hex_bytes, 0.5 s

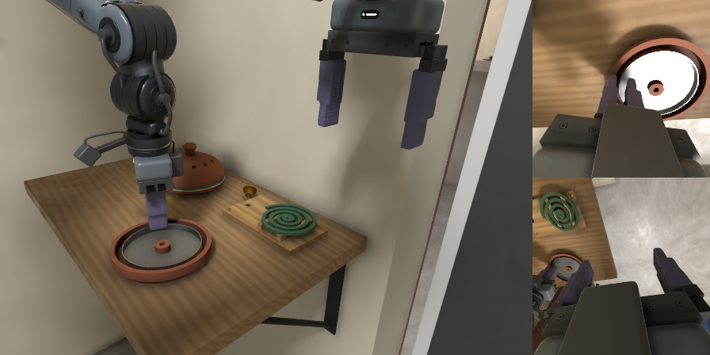R 114 92 374, 0 100 0, 68 0 -73, 94. L -173 299 516, -1 100 5, 39 5 -92, 16. Base. Camera 335, 1 39 92, 100 -3 0

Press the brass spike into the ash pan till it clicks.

8008008008008008000008C27767267D080F7A1AEB800800800
